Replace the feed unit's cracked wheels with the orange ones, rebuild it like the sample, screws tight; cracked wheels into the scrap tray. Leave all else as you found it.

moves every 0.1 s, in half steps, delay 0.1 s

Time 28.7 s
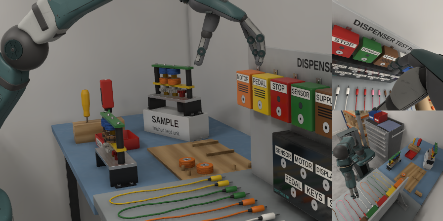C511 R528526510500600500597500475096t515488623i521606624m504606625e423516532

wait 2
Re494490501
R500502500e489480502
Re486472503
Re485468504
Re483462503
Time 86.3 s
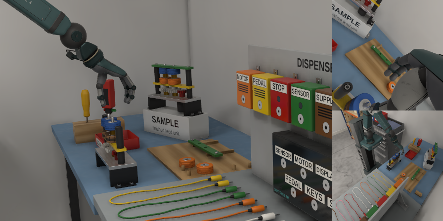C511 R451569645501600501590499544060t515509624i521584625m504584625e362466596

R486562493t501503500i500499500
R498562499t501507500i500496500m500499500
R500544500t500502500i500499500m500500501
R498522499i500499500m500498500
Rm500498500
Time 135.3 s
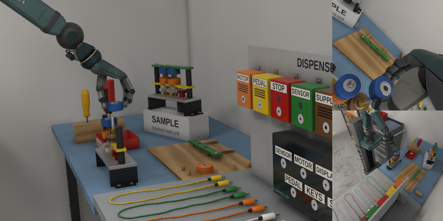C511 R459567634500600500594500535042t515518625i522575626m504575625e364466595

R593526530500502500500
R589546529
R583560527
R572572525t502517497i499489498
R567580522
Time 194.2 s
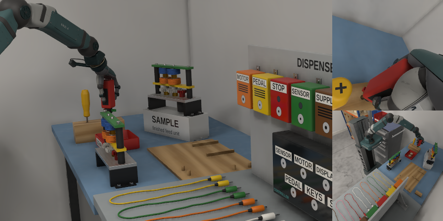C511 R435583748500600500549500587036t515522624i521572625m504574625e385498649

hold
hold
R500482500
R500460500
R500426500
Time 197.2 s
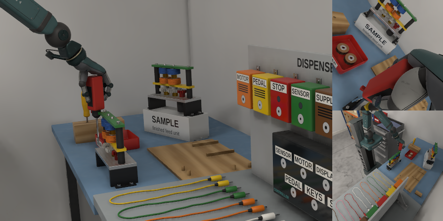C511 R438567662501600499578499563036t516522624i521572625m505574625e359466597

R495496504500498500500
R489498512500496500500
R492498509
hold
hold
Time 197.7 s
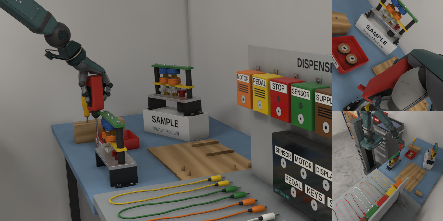C511 R437567664501600499577499564036t516522624i521572625m505574625e359466597

R498480499
R500458500
R502428497
R506406495500502500500
R510394490502506501500
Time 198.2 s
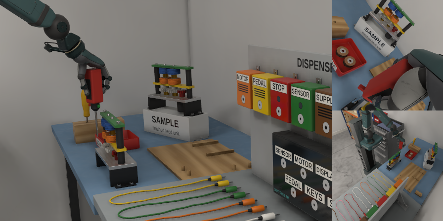C511 R437556663502600499577499564036t516522624i521572625m505574625e353465592

R515394486502508501500
R524408475502510501500
R534432468502514501500
R534466468502516501500
R529496471502514501500
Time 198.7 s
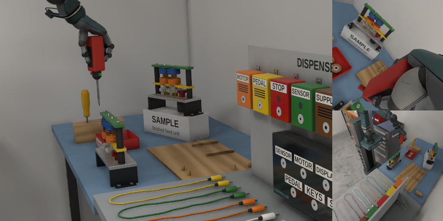C511 R443534658501600501583499556036t516522624i521572625m505574625e349465589

R517514482
R507516493
R502510497
hold
hold
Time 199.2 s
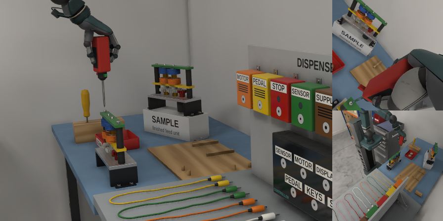C511 R446537655500600501585499552036t516522624i521572625m505574625e350465589

hold
R500504500
R503510499
R503512499
R501510498
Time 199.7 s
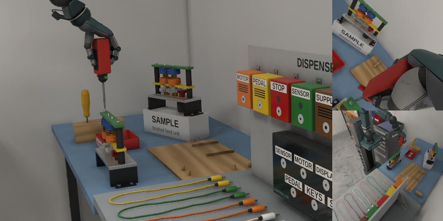C511 R446539655500600501585499552036t516522624i521572625m505574625e350465590

hold
hold
R500502500
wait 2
R500504500
R500508500
R501512498
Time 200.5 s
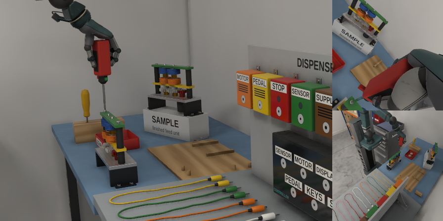C511 R446539655501600501585499552036t516522624i521572625m505574625e350465590

R501514498
R502516501
hold
hold
R501516498
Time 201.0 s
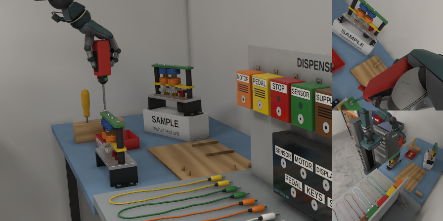C511 R446539655501600502585499552036t515522624i521572625m505574625e351465590

hold
R501516498
hold
R503516499
R503518499
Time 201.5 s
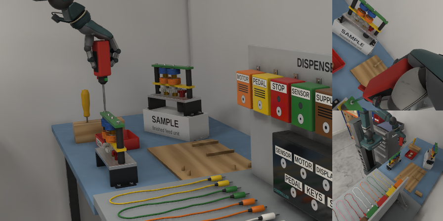C511 R446540655501600502585499552036t515522624i521572625m505574625e351465590

hold
hold
R501518498
hold
hold
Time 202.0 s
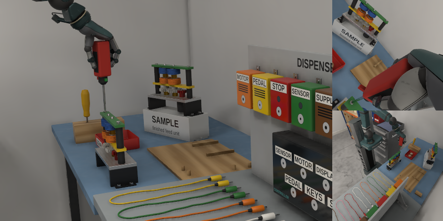C511 R446540655501600502585499552036t515522624i521572625m505574625e351465590

hold
hold
hold
hold
hold
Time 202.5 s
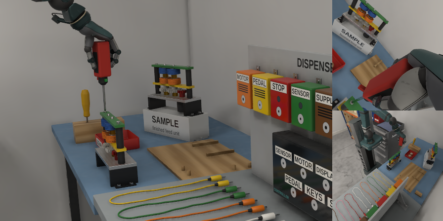C511 R446540655501600502585499552036t515522624i521572625m505574625e351465590

hold
hold
hold
hold
R502512497499502502500t505536487i498474492
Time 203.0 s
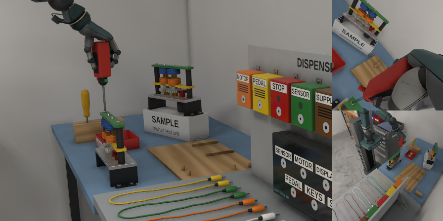C511 R445541655501600502585498553036t513522624i522571625m505575625e351465590

hold
Rt508536487
hold
Rt513536487m499482495
hold
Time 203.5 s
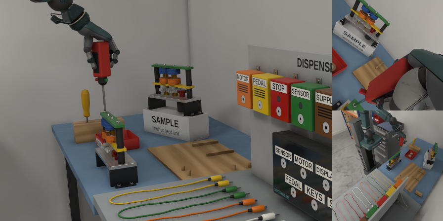C511 R445541657501600502585498553036t510522623i521571625m505576625e351465590

hold
R508512488496498499500
R503510495494492498500t514536486i499474491
R500510500491490499500
R497508505492488497500
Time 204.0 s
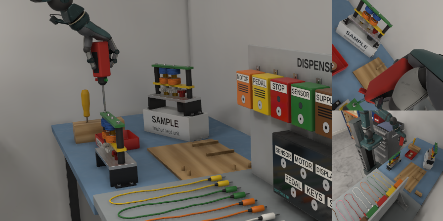C511 R444541658502600499581499558036t512522623i521571625m504575625e351465590

R496508507492488497500
R496506507492486497500
R494504505492486497500
R494500505493488496500
R496492502495492497500
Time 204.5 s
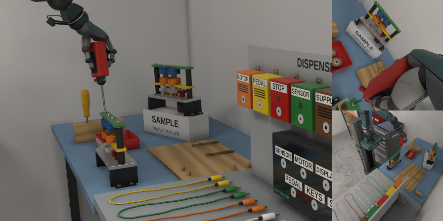C511 R443541659507599493573500569036t516521624i521571625m504574625e351465590

R497484501498496499500
R497474501
R497464501
R497464501t502537486m500486495
hold
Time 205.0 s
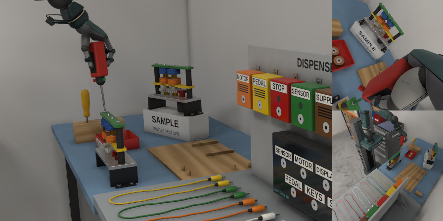C511 R442536660508599492571500570036t520521624i520571625m503572625e350465590

hold
hold
hold
hold
hold
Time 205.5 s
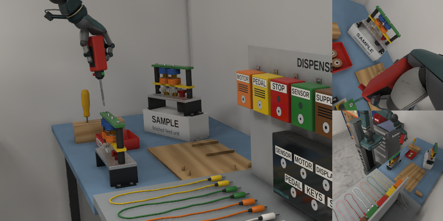C511 R442536660508599492571500570036t519521624i520571625m503572625e350465590

R500498500
Rt499537486m501488496
hold
hold
R503494488500504500500
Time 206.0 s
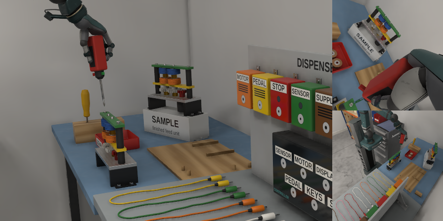C511 R442536660508599492571500570036t517521624i520571625m504573625e350465590

R509492472502510501500
R519492450503520502500
R527494431505526503500
R532494420505530503500
R533496416505532503500
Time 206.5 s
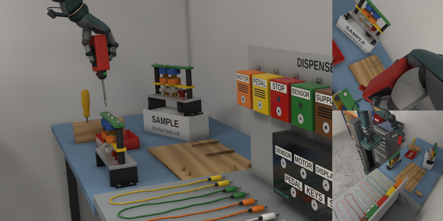C511 R447534646504600495583500556036t517521624i520571625m504573625e347465588

R534496414505534503500
R534496414505534503500
R532494413506532502500
R532496413506532502500
R532496413506532502500
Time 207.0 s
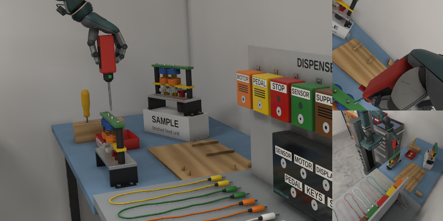C511 R456534623500600501597500525036t517521624i520571625m504573625e344465589

R532496418506530502500
R526500433504524501500
R517506454502516501500
R508510474
R503512488
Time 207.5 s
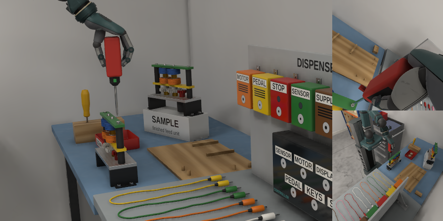C511 R460535611499600504600500510036t517521624i520571625m504573625e346465590

R501508496
R499502497
hold
hold
hold
R502504504
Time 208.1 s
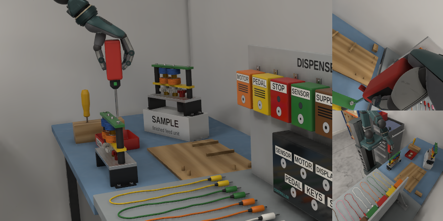C511 R460537611500600503600500510036t517521624i520571625m504573625e346465590

R503510507
R501512506
R499508502
R498504499
hold
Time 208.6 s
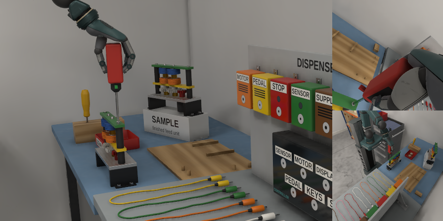C511 R460539611500600504599500510036t517521624i520571625m504573625e347465590

hold
R500504500
R500508500
R500512500500500500500
R500514500
R500514500
R500516500
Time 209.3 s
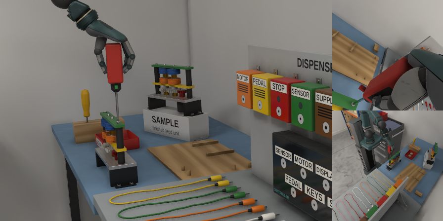C511 R460539611500600504599499510036t516521624i520571625m504573625e348465590

hold
hold
R500516500t503537486
hold
R500516500
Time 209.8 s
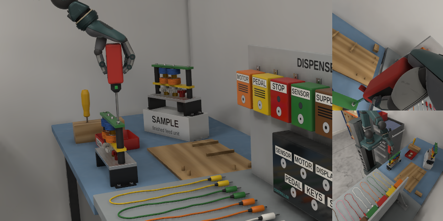C511 R460540611500600504599499510036t516522624i520571625m504573625e348465590

hold
R500516500
hold
hold
R500516500
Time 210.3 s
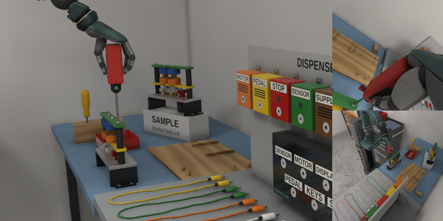C511 R460540611500600504599499510036t516521624i520571625m504573625e348465590

hold
R500516500
hold
R500516500
hold
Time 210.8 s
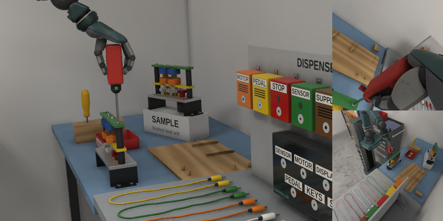C511 R460540611500600504599499510036t516521624i520571625m504573625e348465590

hold
hold
Rt504537486
hold
hold
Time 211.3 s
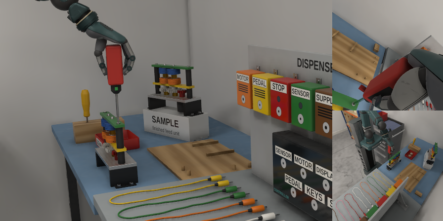C511 R460540611500600504599500510036t517521624i520571625m504573625e348465590

hold
hold
hold
hold
Rt510537486m500484495
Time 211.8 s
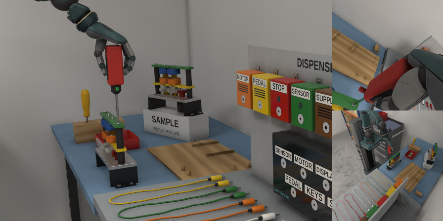C511 R460541612500600504599499511036t511522623i521571625m505575625e348465590

hold
Rt516536487m499482495
hold
Rt518536486
hold
Rt519537486
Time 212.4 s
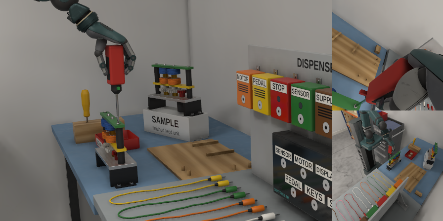C511 R460541613501600504599499512036t509522623i522571625m505576625e348465590

hold
hold
Rt520537486
hold
Rt521538485
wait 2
R501512491499500502500
R501510496494494501500
R499508502494492501500
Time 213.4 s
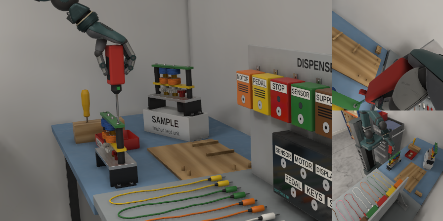C511 R460541614501600501598499518037t511522623i521571625m505576625e348465590

R500508507494490501500
R498506506493488500500
R498504506493488500500
R498502506493488500500t518538484m499484495
R497500505494490498500
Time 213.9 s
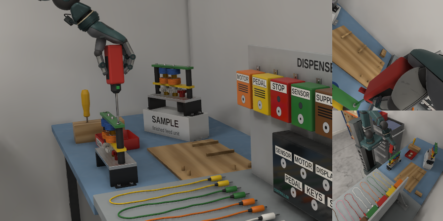C511 R459541616502600494596500530036t516521624i521571625m504574625e349465590

R498492503497494498500
R499482502t515539484m500486496
R500472500
R501464498t502538486m501486495
R501462498
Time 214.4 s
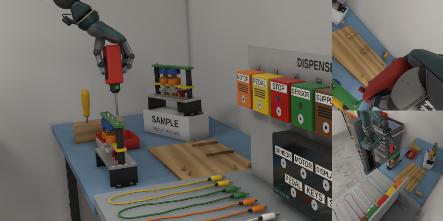C511 R459540618501600491594502534037t516521624i521571625m503574626e348465590

hold
R498482496500502500500
hold
R503502499
R495498514500498500500
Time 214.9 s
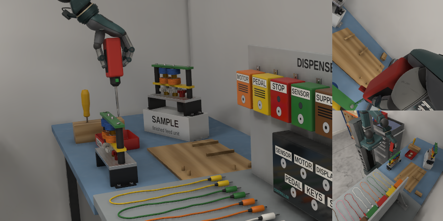C511 R459536618502600492594500533036t516521624i520571625m503573625e347465590

R491498535502492501500
R488498564502486501500
R484498588503482499500
R481498603504478501500
R479498609503478502500
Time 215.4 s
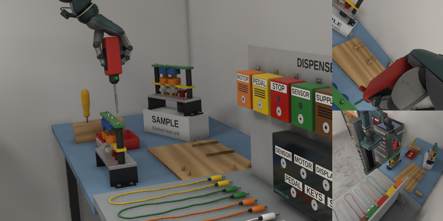C511 R456536635503600494589500545036t516521624i520571625m503573625e350465590

R477498612503478502500
R476498614504478501500
R476502614504480501500
R477508612504480501500t502537486m501487496
R477516612503482502500
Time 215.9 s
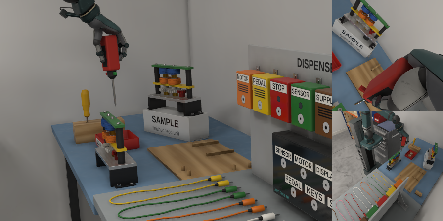C511 R451537664503600497579500561036t516521624i520571625m504573625e358466595

R475522611503484502500
R476526610503484502500
R476528607504484501500
R476528607504486501500
R476528607503486502500
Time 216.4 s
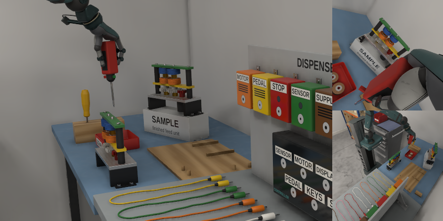C511 R446544692501600499569500572036t516521624i520571625m504573625e368469608

R477528608503488502500
R477530608503488502500
R476528607503490502500
R477528605503490502500
R479528606503490502500
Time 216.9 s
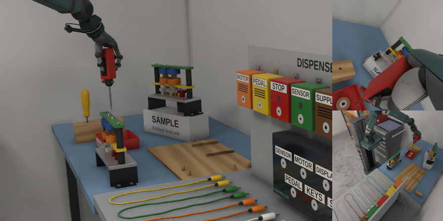C511 R441552720498600501561500579036t516521624i520571625m504573625e377477625

R479530606503492502500
R479528602503492502500
R479526595504492501500
R484518574
R489512548502496501500
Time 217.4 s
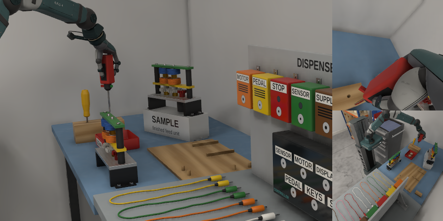C511 R437560746496600503555500583036t516521624i520571625m504573625e382490642

R493504524
R497500508503500499500
hold
hold
hold
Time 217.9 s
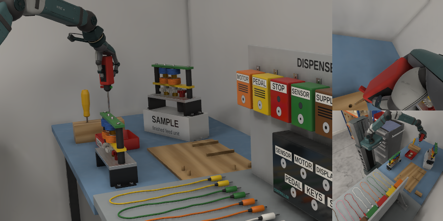C511 R436560748496600503555499584036t516521624i520571625m504573625e382492645

R496512499
R492526502500498500500
R494534501
R497534501
R498538499
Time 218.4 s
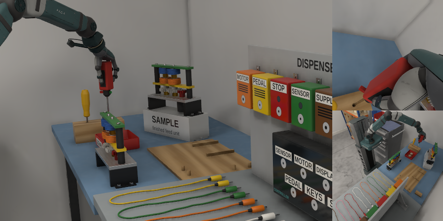C511 R435567749497600503554499584036t516521624i520571625m504573625e382493646

R500542500
R501552498
R501556498
R500542500
R498528499t501529491i500480494m500490497
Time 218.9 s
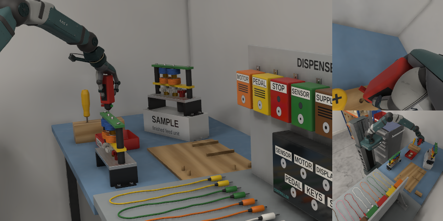C511 R435581749497600503554499584036t516521624i520571625m504573625e384497649

R498512499t500510498i500493499m500497499
Rt500499500i500501500m500501500
Rt500497500i500503500m500503500
R501498498t500496500i500505500m500505500
Rt500489500i500511500m500512500
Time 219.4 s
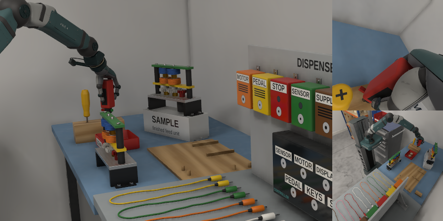C511 R435582749497600503554499584043t515518624i521575626m504577625e384497649

Rt500491500i500508500m500508500
Rt500495500m501502500
Rt499500500
Rt500501500
Rt500501500
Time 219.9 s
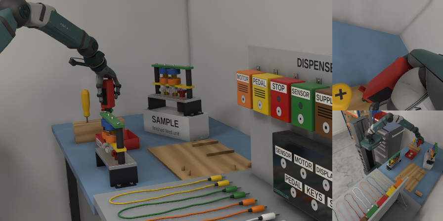C511 R435582749497600503554499584057t515510624i521583626m504582625e384497649

Rt500501500
hold
hold
hold
hold
